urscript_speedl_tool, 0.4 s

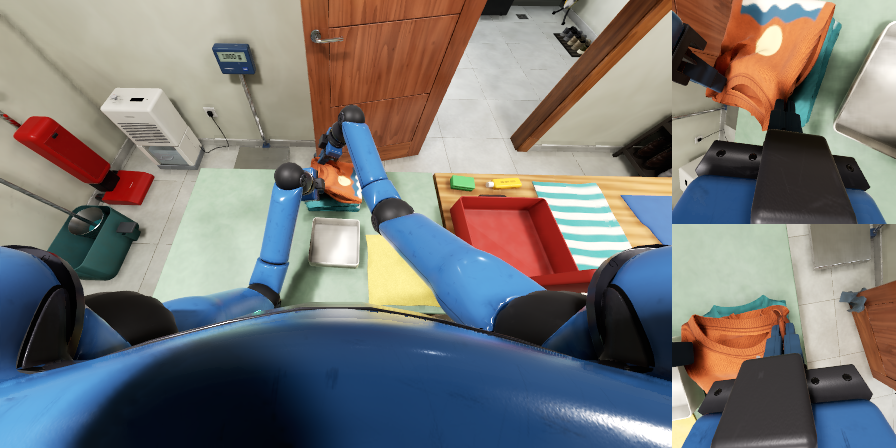R -51 641 594, -43 89 15, 3 -15 99, 7. L -58 642 458, 25 86 45, 6 45 -89, 3. Base. Head 0 63. Camera 1584, 0 89 45, 100 0 0

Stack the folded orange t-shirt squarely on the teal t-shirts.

speedl(in_tool([-0.001, -0.013, 0.083, 0.02, -0.10, 0.00]), a=5) # right
rq_move(242) # right
speedl(in_tool([-0.052, 0.031, 0.060, -0.09, 0.03, -0.03]), a=5) # left
rq_move(252) # left
set_base([0.000, 0.000, 0.000])
set_head([0.00, 0.00])
